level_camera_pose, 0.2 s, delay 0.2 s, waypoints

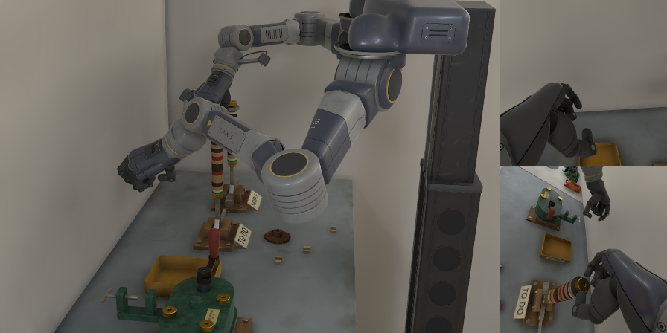R -79 490 1604, 1 100 0, -53 0 -85, 16, tips 17 25 106, 17 69 107, 6 44 74, -10 40 66, -22 39 59. L -210 529 1348, -8 86 50, 99 0 15, 24, tips 16 -19 106, 17 -74 108, 7 -43 74, -10 -40 66, -21 -39 59. Base. Camera 782, 0 34 94, 100 -1 0
R480623651501600500447500415016t500500500i500500500m500500500r500500500l500500500 L447632587492586550599500515024t500500500i500500500m500500500r500500500l500500500 B500500500

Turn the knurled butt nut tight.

R481623651501600500484500401016 L447632587492586550599500516024i500499500r500499499 B500501500
